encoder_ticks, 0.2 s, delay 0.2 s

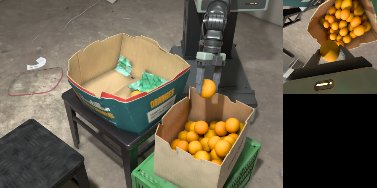R joints 14 36 0 -60 135, 715 -164 698, 49 -12 -86, -43 83 -36, 71. Torso joints 419. Camera 1711 -391 1563, -75 -2 -66, 0 100 -3
2205,36,2048,1370,3582,71,419

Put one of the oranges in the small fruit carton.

2205,38,2048,1366,3583,65,378
